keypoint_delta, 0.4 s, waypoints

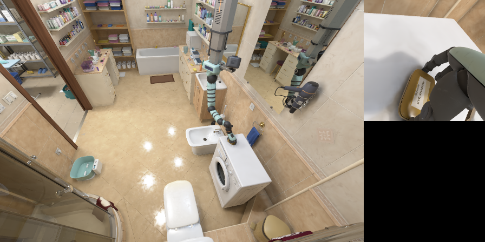R 594 1333 946, 0 100 -1, 60 -1 -80, 59, tips 16 -4 124, 25 95 125, 5 45 63, -12 43 56, -28 41 51. Base. Camera 1356, 1 72 69, 100 -2 0

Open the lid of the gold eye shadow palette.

R462505466559482564569488549t499494500i501508500m500499511r500498509l500498507 B500500500
